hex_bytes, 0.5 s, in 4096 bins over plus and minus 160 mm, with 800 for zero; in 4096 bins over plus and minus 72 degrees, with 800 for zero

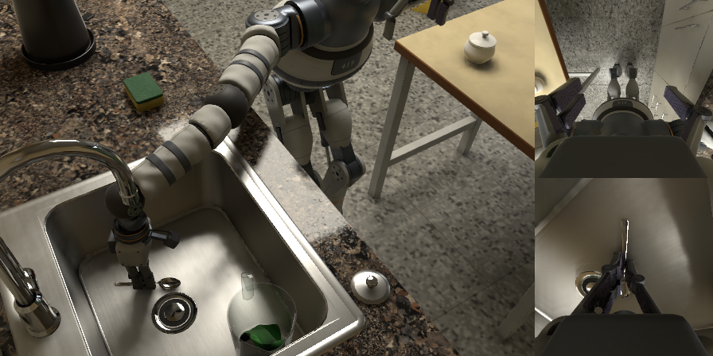R -248 939 536, 0 99 -12, 1 12 99, 5. L 310 617 954, 0 100 0, -86 0 -50, 120. Camera 960, 0 76 65, 100 -1 0

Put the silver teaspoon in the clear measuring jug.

5526354A38E88765B9FFF800800800800800800000
